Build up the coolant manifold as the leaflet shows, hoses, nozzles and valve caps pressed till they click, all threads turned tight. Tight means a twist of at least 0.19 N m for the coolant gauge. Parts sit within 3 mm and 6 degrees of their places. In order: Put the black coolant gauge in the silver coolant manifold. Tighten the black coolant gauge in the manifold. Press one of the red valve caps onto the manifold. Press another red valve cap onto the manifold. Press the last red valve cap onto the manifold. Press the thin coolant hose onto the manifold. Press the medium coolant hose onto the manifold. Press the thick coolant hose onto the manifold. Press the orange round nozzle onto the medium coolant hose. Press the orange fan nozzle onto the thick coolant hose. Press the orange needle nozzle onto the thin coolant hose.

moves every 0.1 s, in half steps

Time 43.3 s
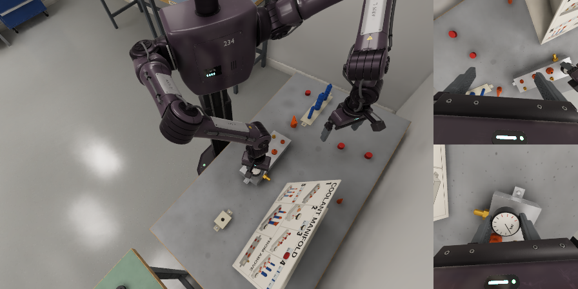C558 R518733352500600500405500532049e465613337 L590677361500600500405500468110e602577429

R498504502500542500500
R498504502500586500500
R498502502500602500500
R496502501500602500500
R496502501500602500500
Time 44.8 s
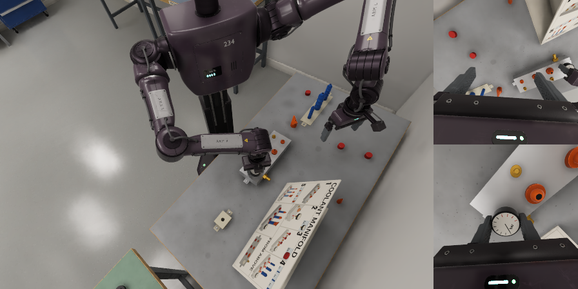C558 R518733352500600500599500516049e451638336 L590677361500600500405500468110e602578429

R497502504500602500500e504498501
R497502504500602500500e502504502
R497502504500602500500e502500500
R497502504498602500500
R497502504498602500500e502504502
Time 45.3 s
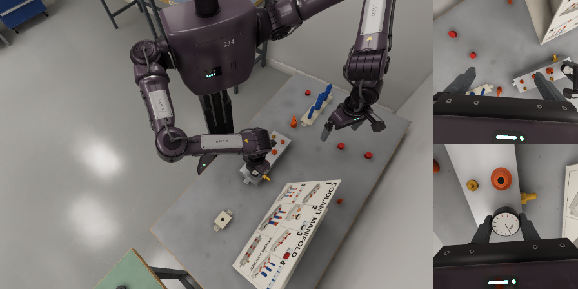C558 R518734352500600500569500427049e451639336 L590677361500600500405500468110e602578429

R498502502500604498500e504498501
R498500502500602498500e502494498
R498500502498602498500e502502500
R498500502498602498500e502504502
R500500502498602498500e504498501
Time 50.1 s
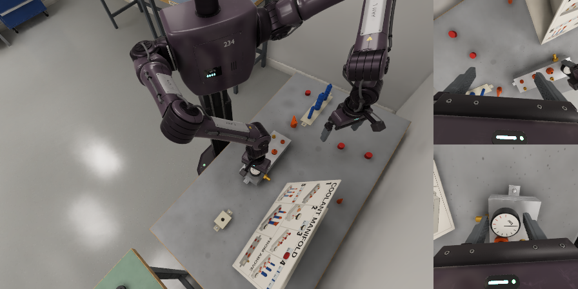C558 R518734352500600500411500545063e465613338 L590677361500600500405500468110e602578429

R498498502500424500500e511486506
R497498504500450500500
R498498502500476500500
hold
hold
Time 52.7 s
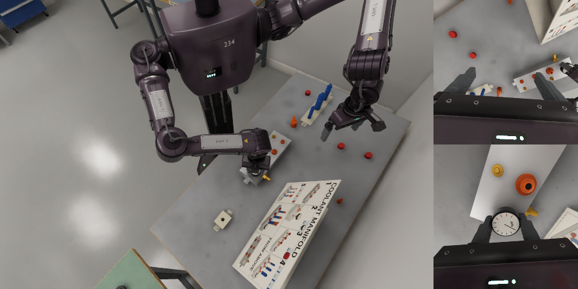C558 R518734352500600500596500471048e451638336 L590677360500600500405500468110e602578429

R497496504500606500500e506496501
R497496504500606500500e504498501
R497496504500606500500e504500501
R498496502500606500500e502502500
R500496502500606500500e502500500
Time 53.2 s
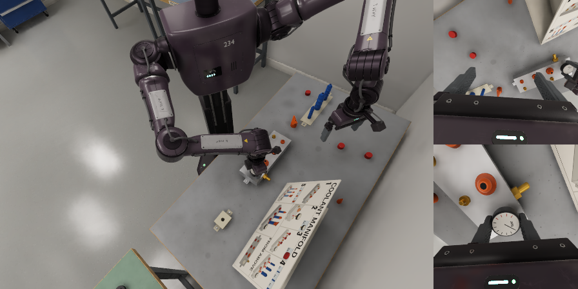C558 R518734352500600500526500403048e451639336 L590677361500600500405500468110e602578429

R500496502500606500500e504496501
R500496502500606498500e502498500
R500496502500606500500e504498501
R498496502500606500500e498502500
R498496500498598498500
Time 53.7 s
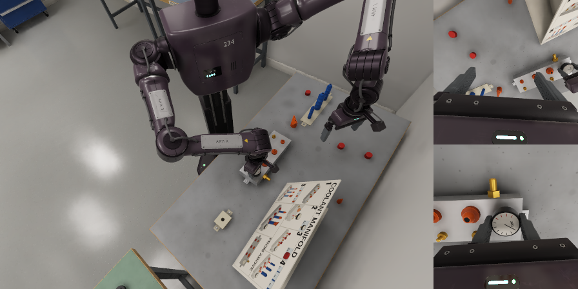C558 R518734352500600500439500421048e451639336 L590677361500600500405500468110e602578429

R498496500498560500500
R498496500498522500500
hold
hold
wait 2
R498496500498498500515
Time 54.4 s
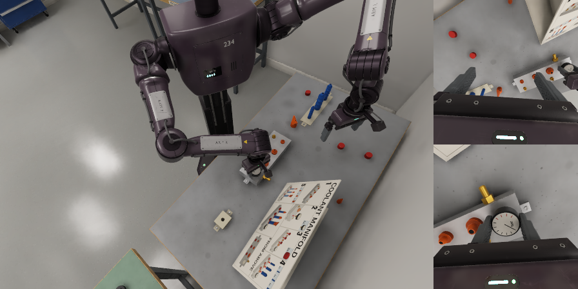C558 R518734352500600500414500449048e450641337 L590677361500600500405500468110e602578429

hold
hold
hold
hold
R496498501500500500500
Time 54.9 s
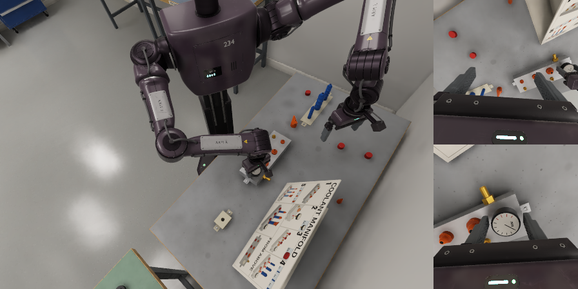C558 R518734352500600499414500448063e450641337 L590677361500600500405500468110e602578429

R495500503500476500500
R497500504500434500500
R498498502500406500500e515470494
R498498502500398500500
R498498502500398500500
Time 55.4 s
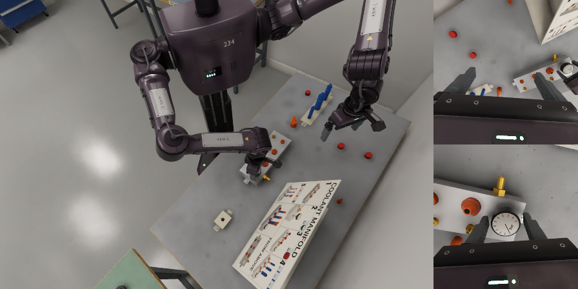C558 R518734352500600500470500405063e452635336 L590677361500600500405500468110e602578429

R498498502500396500500e517468496
R496498501500396500500
R498498502500398500500
R498498502500398500500e522464501
R498498502500396500500
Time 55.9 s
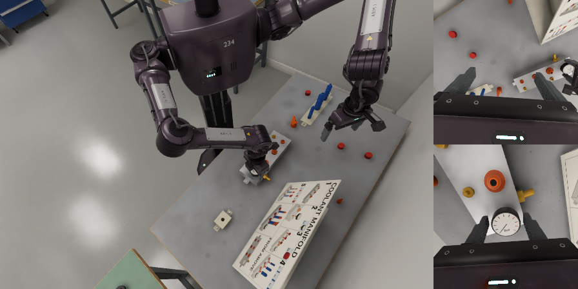C558 R518734352500600500556500417063e457626335 L590677361500600500405500468110e602578429

R498498502500396500500
R498498502500398500500e522466505
R498498502498398500500
R498498502500398500500
R498498502500398500500e527462510
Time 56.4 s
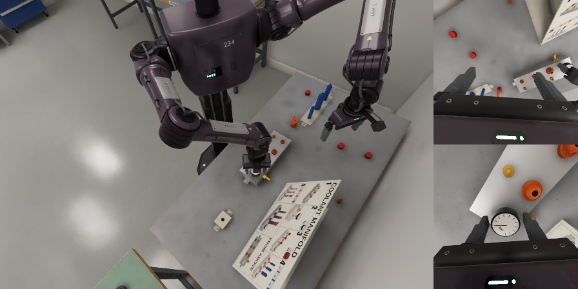C558 R518734352500600499600500501063e463617337 L590677361500600500405500468110e602578429

R498498502500398500500e519474507
R498498502500396500500e508492503
R496500499500396500500e502500500
R496500499500396500500e500502500 Le499498496
R498500502500398500500e500504498
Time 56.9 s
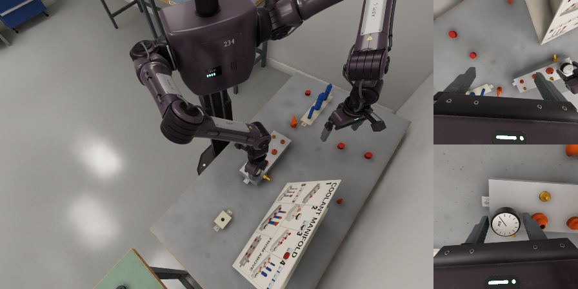C558 R518734352500600499545501590063e465613338 L590677361500600500405500468110e602578429

R498498502500398500500e498504498
R498498502500398500500e502500500
R498498502500398500500e502500500
R498498502500396500500e500502498
R498500502500396500500e504496501
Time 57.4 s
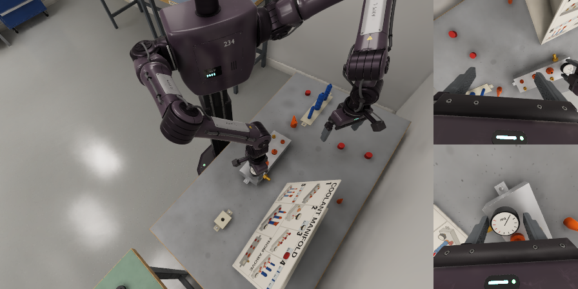C558 R518734352500600500450500586063e465613338 L590677361500600500405500468110e602577429

R498498500500398500500e506496503
R498498502500398500500e500504500
R498498502500396500500
R498498502500410500474e515482508
R498498502500438500500
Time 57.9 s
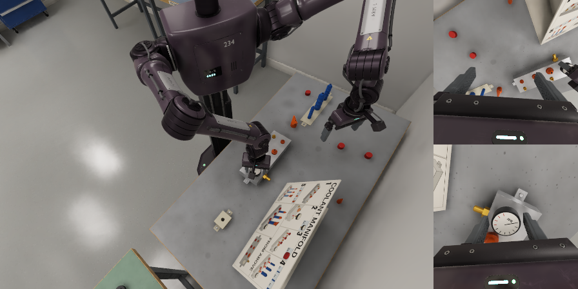C558 R518734352500600500402500519063e467610339 L590677361500600500405500468110e602578429

R497500504500464500500
R496500501
R496498499500496500500
R498498500
hold
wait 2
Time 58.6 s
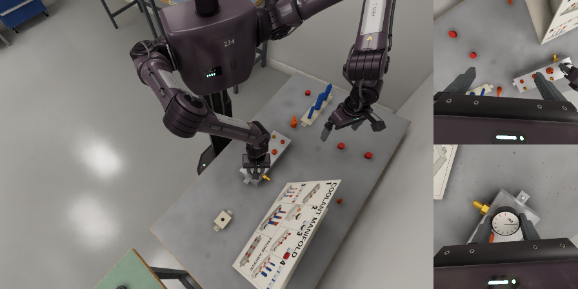C558 R518734352500600500400500502049e468609340 L590677361500600500405500468110e602577429

R498498500500546500500
R498498500500592500500
R498498500500606500500
R496498499500606500500
R496498499500606498500
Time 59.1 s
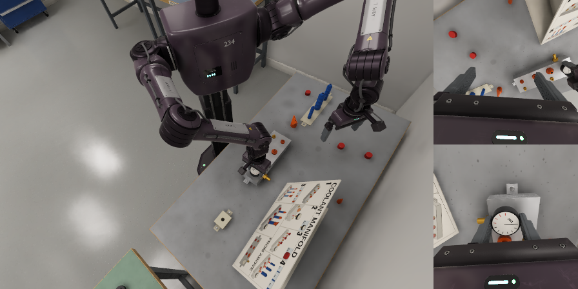C558 R518734352500600500422500562049e463617337 L590677361500600500405500468110e602577429

R496498501500606500500
R496498501500606500500
R496498501498606500500
R496496501498604500500
R496496501500606500500
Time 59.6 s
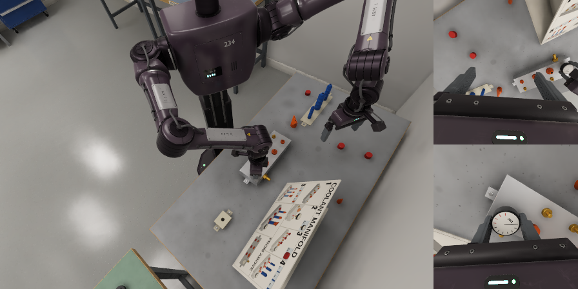C558 R518734352500600500522500598049e456627335 L590677360500600500405500468110e602577429

R495496503500606500500
R495496503498606500500
R495496503498606500500
R495496503500604500500e491526505
R495496503500604500500
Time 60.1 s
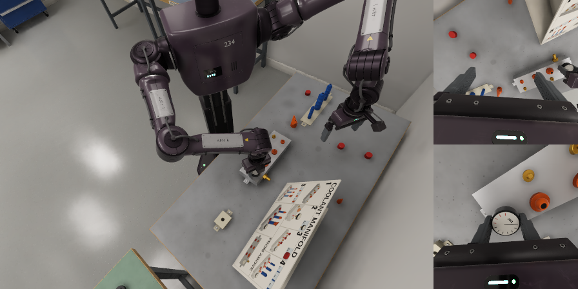C558 R518734352500600500595500532049e452637336 L590677360500600500405500468110e602577429

R495496503500606500500e499512504
R497496504500606500500e504498501
R497496504500606500500e506498501
R497496504500606500500e506496501
R497496504500606500500e504498501
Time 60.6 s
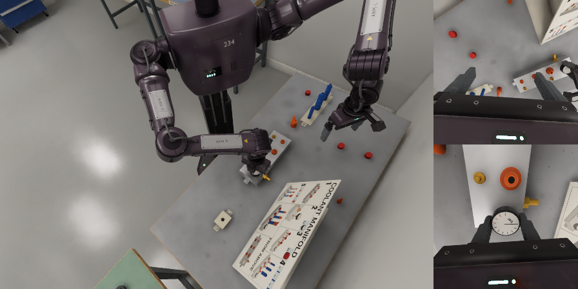C558 R518734352500600500583500444049e451638336 L590677361500600500405500468110e602577429

R499496504498606500500e504500501
R499496504498606500500e502500500
R500496502500606500500e504496501
R500496502500606500500e504498501
R500496502498606500500e502498500
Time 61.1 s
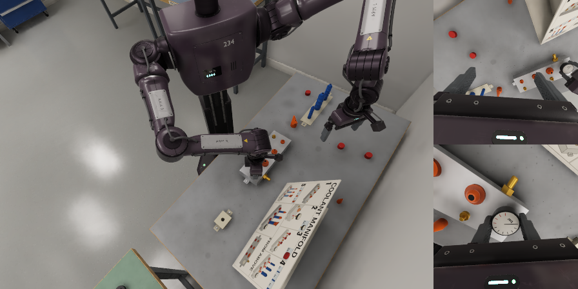C558 R518734352500600500486500401049e451638336 L590677361500600500405500468110e602578429

R500496502498606500500
R500496500498606500500e495520505
R500494500498598500500
R498494500498560500500
R498494500498522500500
